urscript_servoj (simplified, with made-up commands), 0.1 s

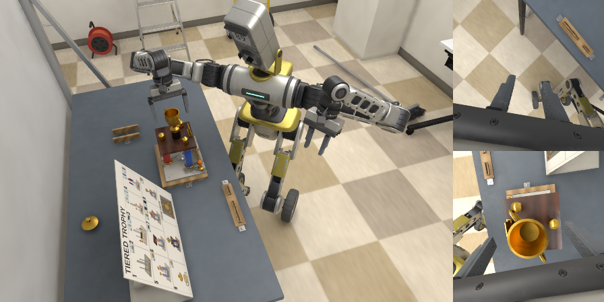R joints 120 69 -79 119 -63 103 11, 340 -250 271, 18 18 -97, 72 -70 0, 110. L joints 120 73 -73 120 -67 109 37, 333 287 293, 28 -9 -95, -29 -96 0, 42. Torso joints 274. Base. Camera 1137 366 1106, -61 -30 -73, -41 91 -4
right: servoj([2.0870, 1.2074, -1.3818, 2.0752, -1.0922, 1.7905, 0.1985])
right: rq_move(0)
left: servoj([2.0959, 1.2664, -1.2735, 2.0938, -1.1716, 1.9094, 0.6441])
left: rq_move(158)
set_torso([0.274])
set_base([0.000, 0.000, 0.0000])

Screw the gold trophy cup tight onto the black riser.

right: servoj([2.0871, 1.1973, -1.3842, 2.0684, -1.0912, 1.8002, 0.2018])
set_base([0.000, 0.000, 0.0001])
